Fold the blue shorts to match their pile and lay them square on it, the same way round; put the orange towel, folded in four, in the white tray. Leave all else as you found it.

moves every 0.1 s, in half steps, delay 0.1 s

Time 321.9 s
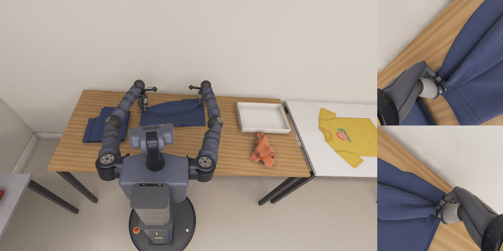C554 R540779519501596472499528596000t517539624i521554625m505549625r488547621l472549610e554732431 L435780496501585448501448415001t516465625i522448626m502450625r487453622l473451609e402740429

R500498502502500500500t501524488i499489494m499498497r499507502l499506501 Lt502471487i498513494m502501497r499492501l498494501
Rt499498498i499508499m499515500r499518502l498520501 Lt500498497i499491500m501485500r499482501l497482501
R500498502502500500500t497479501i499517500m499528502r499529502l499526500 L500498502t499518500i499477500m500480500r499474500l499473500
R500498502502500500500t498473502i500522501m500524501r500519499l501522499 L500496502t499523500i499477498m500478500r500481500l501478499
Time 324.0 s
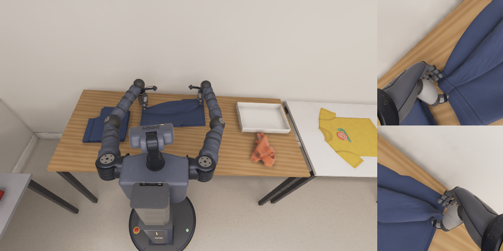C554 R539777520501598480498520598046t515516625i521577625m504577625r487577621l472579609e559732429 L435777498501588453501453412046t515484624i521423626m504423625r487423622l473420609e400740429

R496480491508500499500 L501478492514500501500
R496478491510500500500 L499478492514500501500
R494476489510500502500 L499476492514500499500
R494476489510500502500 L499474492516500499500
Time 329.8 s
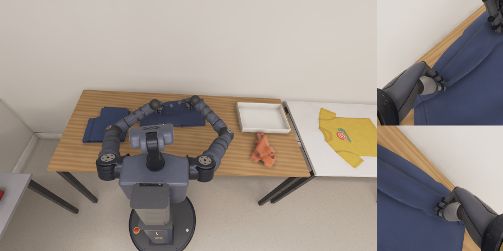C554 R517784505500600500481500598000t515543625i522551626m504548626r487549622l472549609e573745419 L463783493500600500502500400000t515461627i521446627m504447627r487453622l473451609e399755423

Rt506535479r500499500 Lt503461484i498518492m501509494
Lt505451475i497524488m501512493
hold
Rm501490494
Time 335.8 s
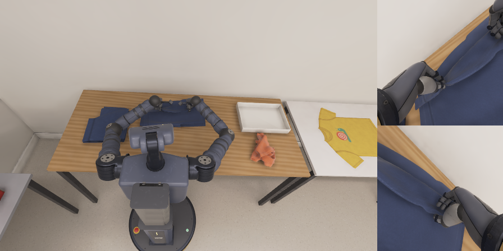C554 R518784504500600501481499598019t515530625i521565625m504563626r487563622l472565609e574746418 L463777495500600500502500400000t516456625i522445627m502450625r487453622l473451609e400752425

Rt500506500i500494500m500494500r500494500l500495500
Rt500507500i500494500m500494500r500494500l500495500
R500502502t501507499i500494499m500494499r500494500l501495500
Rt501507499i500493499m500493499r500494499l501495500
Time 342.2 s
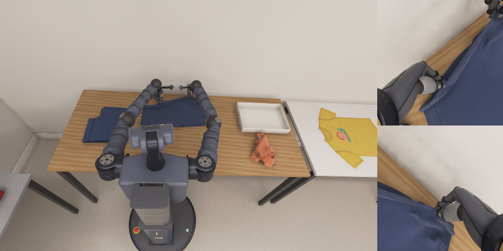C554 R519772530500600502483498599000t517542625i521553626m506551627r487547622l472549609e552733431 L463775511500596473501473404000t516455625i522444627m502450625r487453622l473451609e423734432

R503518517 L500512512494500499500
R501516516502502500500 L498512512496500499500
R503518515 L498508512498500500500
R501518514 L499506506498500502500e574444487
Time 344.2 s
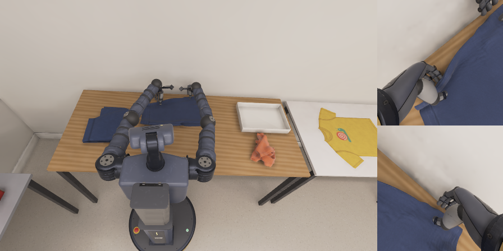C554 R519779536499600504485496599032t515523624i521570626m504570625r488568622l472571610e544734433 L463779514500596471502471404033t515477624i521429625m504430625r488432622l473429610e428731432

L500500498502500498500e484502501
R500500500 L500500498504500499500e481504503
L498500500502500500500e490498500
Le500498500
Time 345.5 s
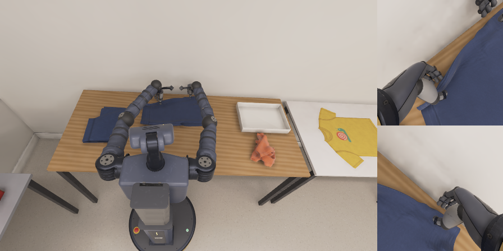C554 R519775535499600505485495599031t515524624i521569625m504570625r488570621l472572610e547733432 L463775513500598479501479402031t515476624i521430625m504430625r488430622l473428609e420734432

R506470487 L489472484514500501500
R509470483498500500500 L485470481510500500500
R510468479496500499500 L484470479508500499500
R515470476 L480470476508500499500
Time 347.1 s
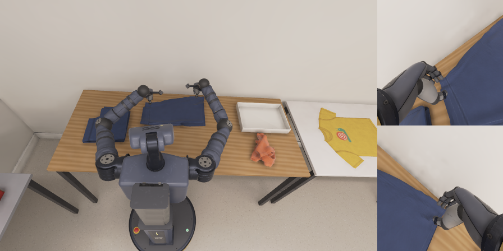C554 R530758519500600501485499599031t515524624i521569625m504570625r488570621l472572610e568732425 L448758497500600501502501400030t515476624i521430625m504431625r488430622l473428609e389740425

R488498486i500498500m500499500e509498496 L496500487500502500500t500495500m500501500
R479500472t502517496i500492498m500496499e516500493 L492502476t500499500m500501500
R472500466498498500500t500503500i500498500m500499500 L489502470500502500500t501493499i500503500m500502500l500501500
R470502464t501512497i500493499m500495499 L489504470500502500500t500502500i500500501m500500501e474502487
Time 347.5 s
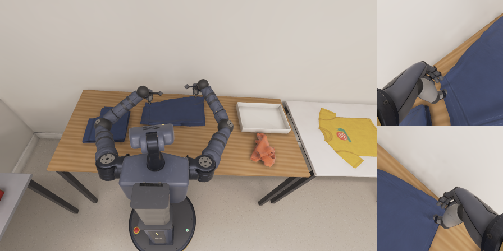C554 R528758517500600501485499599025t515528624i521567625m504568625r488566621l472568610e570731424 L447758495500600501501501400026t515473624i521432625m504432625r488431622l472429609e387740424

R470502464t499493502i500502501m500499501 L491506472500502500500i500499500
R470504462 L491506470m500499500
R469504460 L490508468500502500500
R469506460500498500500 L490508468
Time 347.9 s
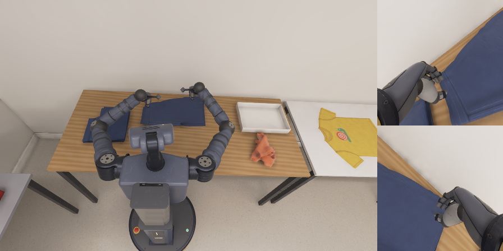C554 R521759508500600500484500599018t515532624i521564625m504565625r488566621l472568610e572733423 L445759488500600501500501400027t515474624i521432625m504432626r488431622l472430609e382742421

R469506458 L490512468498504500500
R467508457 L492512468
R466512455 L490514468
R467512455 L489516470500502500500
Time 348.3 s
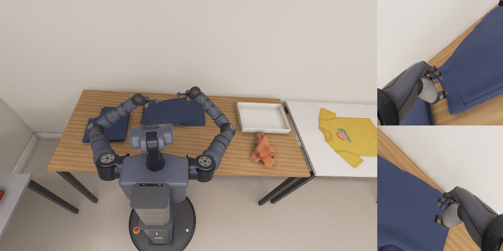C554 R514760499500600500483500599022t515528624i521565625m504565626r488566621l472568610e574736421 L443762481500600501497501400028t515474624i521432625m504432625r488431622l472430609e377744418

R469512456500498500500 L491518472500504500500
R469514456 L493520472
R471516458498498500500 L494522477498504500500
R473516458e503508496 L494522479
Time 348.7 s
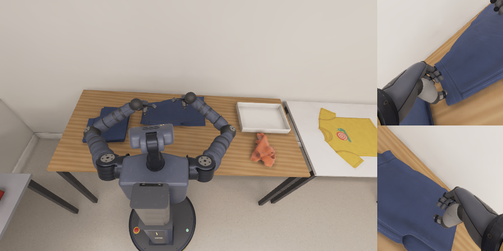C554 R507763489500600501482499598022t515528624i521565625m504565626r488566621l472568610e575739420 L441765474500600501496501400028t515474624i521432625m504432625r488431622l472430609e373747414

R475518461e503506496 L495522481500504502500
R477518461 L497522483
R480518464 L498522487500502500500
R481520468500498502500 L499522492
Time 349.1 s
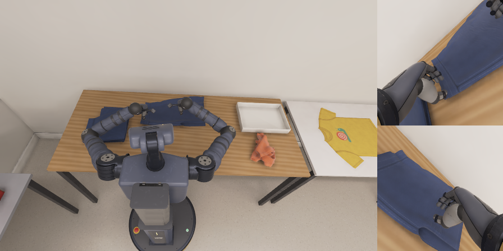C554 R502767482500600500482500598022t515528624i521565625m504565626r488566621l472568610e575740419 L440770470499600501493501400028t515474624i521432625m504432625r488431622l472430609e370749410

R483522470 L499522494
R487526473 L501524494
R488530475 L501526494
R490534478 L501526494
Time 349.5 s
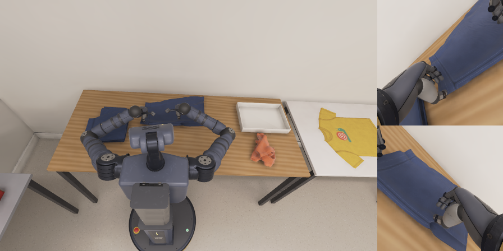C554 R498772474500600500481500598022t515528624i521565625m504565626r488566621l472568610e575744418 L439775468500600501493500400028t515474624i521432625m504432625r488431622l472430609e369751408

R490534478 L499524496
R491534480 L498526498
R493534482 L500524500
R495532485 L500522498
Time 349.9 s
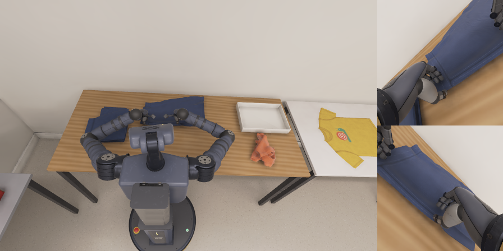C554 R496779469500600500481500598022t515528624i521565625m504565626r488566621l472568610e575748417 L439781468500600500492500400028t515474624i521432625m504432625r488431622l472430609e368754406

R498520491 L500514498
hold
Lr500503500l500502500
Lt500495500i500502500m500501500r500505500l500505500
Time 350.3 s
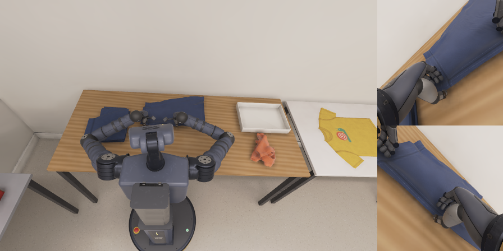C554 R495784467500600500481500598022t515528624i521565625m504565626r488566621l472568610e575751415 L440784467500600501493501400028t515474624i521432625m504432625r488431622l472430609e368755405

Lt501490498i500505499m500503499
Lt501489498i500506499r500503500
Lt501494498i500504499m500503499r500503500l500503500
Lt500499500i500501500m500502500
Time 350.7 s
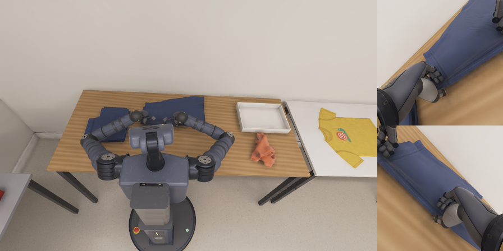C554 R495784467500600500481500598022t515528624i521565625m504565626r488566621l472568610e575751415 L440784467500600501493501400019t515468623i521435625m504433625r488436622l472434609e368755405

Lt500502501r500502500
Lt499503501
Lt500503501r500501500l500501500
Lr500501500l500502500
Lt500502501i500499501m500500501r500501500
hold
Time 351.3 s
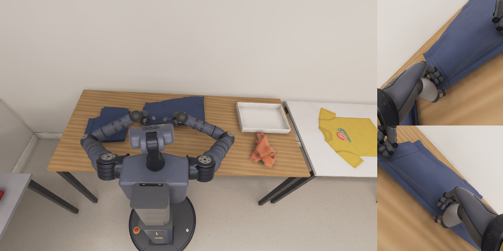C554 R495784467500600500481500598022t515528624i521565625m504565626r488566621l472568610e575751415 L440784467500600501493501400018t516469624i521437624m504435624r488439622l472438609e368755405

Rt500505500i500495500m500494500r500496500l501494500 Lt500492498i500504499m500503499r500501500
R500500498 L500500498t502478493i499511497m500507498r500502500l500501500
R501500496t500505500i500495500m500494499r500496500l500494500 L499502496t504467485i499518493m500511496
R501500496t500505500i500495500m500494499r500496500l500494500 L499502494t504471485i499517493m500510496l500501500
Rt500504500i500495500m500494500r500496500l500494500 Li500517493m501509497r500502500l500502500
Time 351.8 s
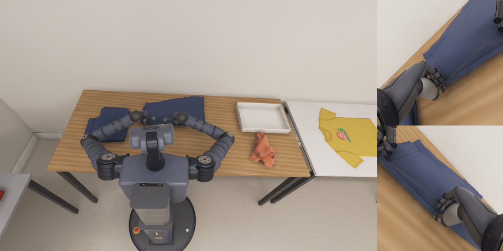C554 R495784467500600500481500598012t515533624i521560625m504559626r488562621l473562610e575751415 L440784467500600501493501400002t517456620i520440624m504440624r488441622l472439609e368755405

R500500498t500504500i500495500r500495500l500494500 L499500496i500518493
R501500496t500505500i500494500m500495500r500495500l500494500 L499502494t503477487i500519493m501509497r500502500l500502500
Rt500505500i500494500m500494500r500495500l500494500 L499502494t502476487m500510496r500502500l501502500
R501500496t500505500i500494499m500494500r500495500l500494499 L499500494i498520492r500502500
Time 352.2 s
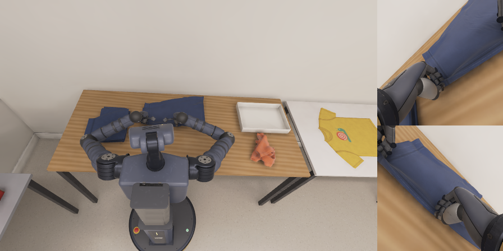C554 R495784466500600500481500598003t515537624i521555626m504554626r488557621l472555610e575751415 L439784466500600501493501400000t517455620i521440625m505441624r488443622l472441609e368755405

Rt500506500i500494498m500495499r500495500 L499500494t502475487m500510496r500502500l500502500
R500502498r500495500 Lt502475486i498521491
Rt500507499r500495500 Lt503475486m500511496r500502500l500502500
Rt502515494i499492497m501495498 Lt503474486i499522491
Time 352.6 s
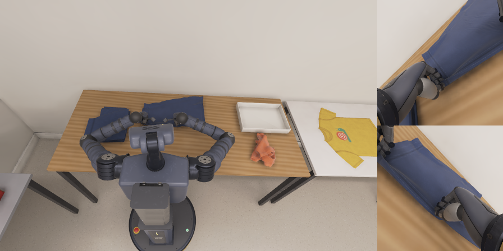C554 R495784466500600500481500598000t515541626i522551626m504548626r488550622l472549609e576751415 L439784465500600501492501400000t517455620i521440625m504441625r488445622l472444609e367755404

Rt504529485i498484493m501491495
Rt506538477i497478489m501488493 Lm501511495r500501500l500501500
Rt506536478 Lt500473485i494522491r500502500l500502500
Lm501511495
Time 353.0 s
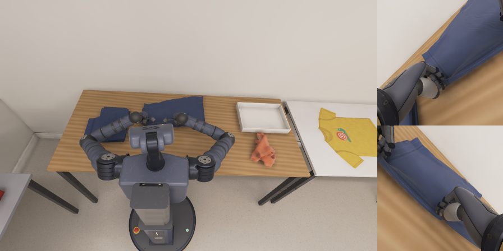C554 R495784466500600500481500598000t514546624i519553626m504547625r488547622l472549609e576751415 L439784465500600501493501400000t520455621i526441625m504443625r488447622l472445609e367755404

Rt506533480
Lt501472484i497524490
hold
hold
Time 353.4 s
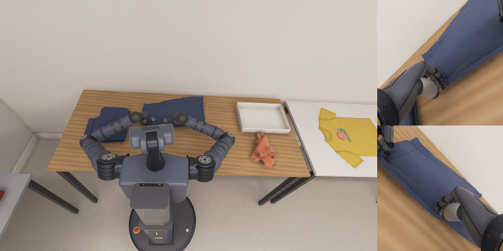C554 R495784466500600500481500598000t514547623i522552626m505547625r488547622l472549609e576751415 L439784465500600501492501400000t518455621i522440626m504444625r488449622l472447609e367755404

R499496496 L499500496m501510496
R499494494 L499496494r500501500l500501500e494492501
R499490492e504490503 L499492492
R499488492 L499490492i504524490
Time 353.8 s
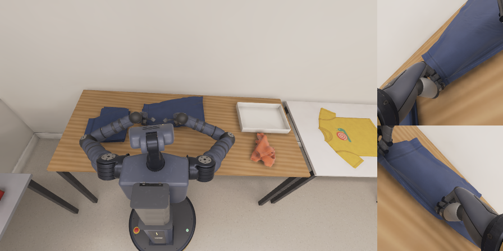C554 R495783465500600500481500598000t514547623i522552626m505547625r488547622l472549609e576751415 L439784464500600501492501400000t518455621i516440626m504445625r488449622l472447609e367755404

R500488490 L500488490m501510495
R500490490 L500486490
R502488490 L500486490t500471483i499525489
R501488492 L500488490
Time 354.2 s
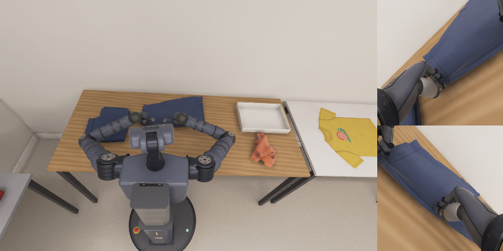C554 R495781463500600500481500598000t514547623i522552626m505547625r488547622l472549609e576749415 L439781463500600501493501400000t521455621i521440626m505445625r488450622l472448609e366754404

R499490492 L500490490
R499492492t501503499i499495498m499501499r500504500l501504500 L499492494m500511495
Rt501501499 L501496496
Rt500501499i500496499m499502500
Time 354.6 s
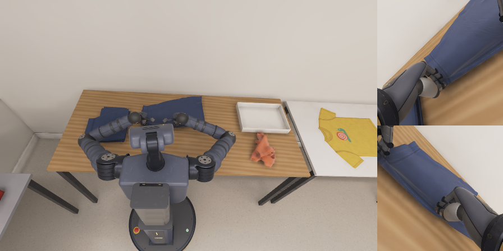C554 R495779461500600500481500598000t515547623i522552626m504548625r488547622l472549609e577748415 L439779461500600501493501400000t521454622i522440626m505445625r488450622l472448609e366753404

Rt501506497i500494498m500500499 Lr500501500l500501500
Rt500502499i500496499m500501500
Rt500500499i499497499
Rt500501499i499497499
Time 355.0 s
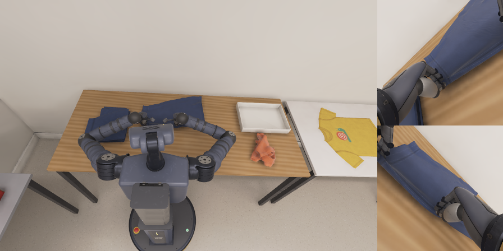C554 R495779461500600500481500598000t515545623i522553626m504549625r488551622l473552609e577748415 L439779460500600501493501400000t521455622i522440626m504445625r488450622l472449609e366753405

hold
Ri500499499l500501500
R500500502t500497500i501507502m500505501r499505500l499505501
R499500504t500487501i501514502m499514502r499514501l499512501
R499500504t500481501i501520501m499517501r500517501l500514500
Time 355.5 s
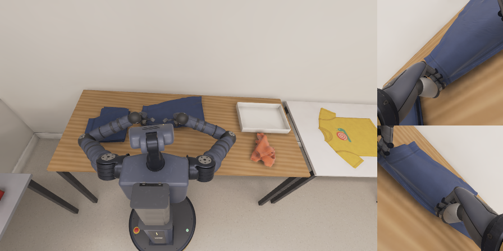C554 R495779461500600500481500598000t514542623i522551626m504551625r488552622l473554609e577748415 L439779460500600501493501400000t521455622i522440626m504445625r488451622l472449609e366753405

R499500506t500483500i500516500m501512499r501511499l500512500
R497500506i499511499m501509499r501508499l501508500
R497500506t501497500i499504498l500506500
R499500506m500503500
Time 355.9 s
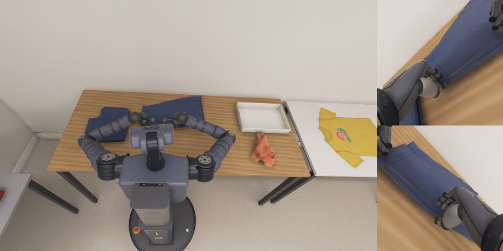C554 R495779463500600500481500598031t514523624i522571627m504568625r488568621l472569610e576748416 L439779460500600501493501400000t521455622i522440626m504445625r488451622l472449609e366753405

R499500506
R499500506i500499499
R499500506t500501500
R499502506
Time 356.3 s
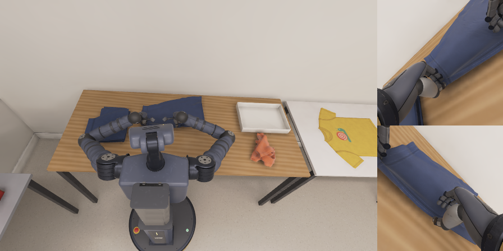C554 R495779464500600500481500598034t515523624i521571626m504571625r488571621l472573609e575748416 L439779460500600501493501400000t521455622i522440626m504445625r488451622l472449609e366753405

hold
R500500502
hold
hold
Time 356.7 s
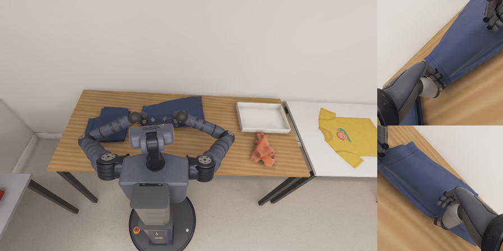C554 R495779465500600500481500598032t515523624i521570625m504571625r488571621l472573609e575748416 L439779460500600501493501400000t521455622i522440626m504445625r488451622l472449609e366753405

hold
R500504498
R500510498
R500514500
R500514500
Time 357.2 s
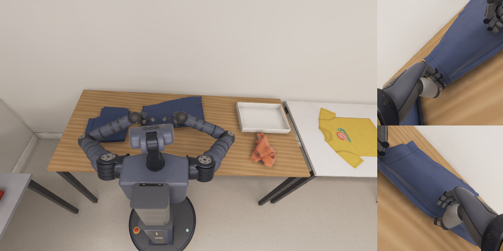C554 R494781465500600500481500598032t515523624i521570625m504571625r488571621l472573609e575749416 L439779460500600501493501400000t521455622i522440626m504445625r488451622l472449609e366753405

R500514500
R500514500
R500512500
R500510498
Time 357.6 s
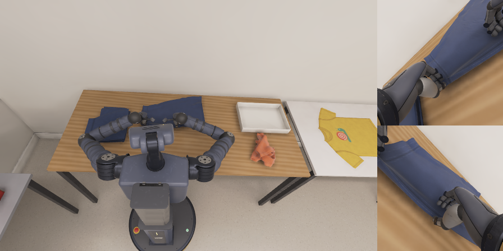C554 R495784465500600500481500598032t515523624i521570625m504571625r488571621l472573609e575750415 L439779460500600501493501400000t521455622i522440626m504445625r488451622l472449609e366753405

R500506498
hold
hold
Rt500504500i500497500m500495500r500495500l500495500
R500500498
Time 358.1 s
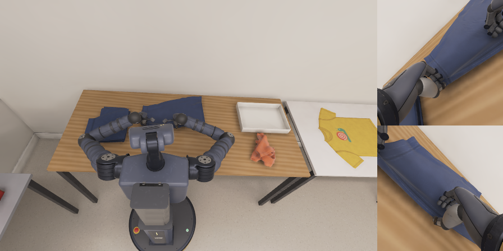C554 R495785465500600500481500598032t515524624i521570625m504571625r488571621l472573609e575751415 L439779460500600501493501400000t521455622i522440626m504445625r488451622l472449609e366753405

R501500496t500504500i500496500r500495500l500495500
Rt500504500i500496500m500495500r500495500l500494500
R501502496t500504500m500495500r500495500l500494500
Rt500504500i500496500m500495500r500495500l501494500
